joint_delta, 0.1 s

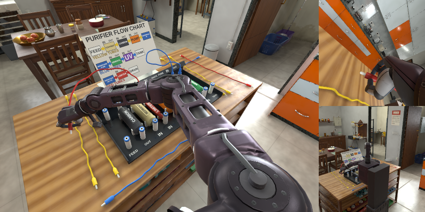R joints 75 34 -91 82 90 -23 -31, 605 -13 144, 36 18 -92, 33 89 30, 3, tips 14 28 90, 16 48 91, 5 38 52, -9 36 47, -18 35 43. Torso joints 754. Base. Head -41 46. Camera 113 -55 617, 53 -45 -72, -65 -76 0

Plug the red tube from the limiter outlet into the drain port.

R496527517521516503383497t503520489i504482487m500500500r500500500l500500500 B500500500
